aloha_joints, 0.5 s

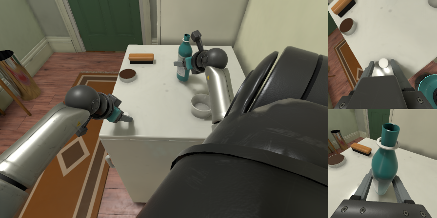R joints 0 20 52 100 -150 60 -17, 366 -597 81, 72 -44 -54, -52 -85 0, 47. L joints 57 -14 -80 61 -128 56 162, 403 -285 21, 20 -51 -84, -98 -3 -21, 49. Torso joints 287. Camera 58 -62 484, 40 -53 -75, -80 -60 0
[1.001, -0.247, -1.402, 1.056, -2.237, 0.969, 2.819, 0.61, 0.000, 0.357, 0.913, 1.738, -2.624, 1.050, -0.300, 0.59, 0.287]

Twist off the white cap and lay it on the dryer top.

[1.033, -0.196, -1.383, 1.191, -2.233, 1.055, 2.876, 0.74, -0.008, 0.345, 0.910, 1.718, -2.619, 1.017, -0.315, 0.47, 0.287]
